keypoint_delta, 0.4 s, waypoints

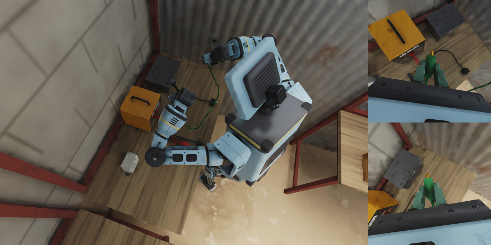R 199 949 893, -24 82 52, 91 1 41, 22. L 12 950 611, -23 83 51, 91 0 42, 22. Base. Camera 1302, 6 90 43, 100 -7 0

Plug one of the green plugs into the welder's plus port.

R500500500519500508480499491 L512633548436500469482500472
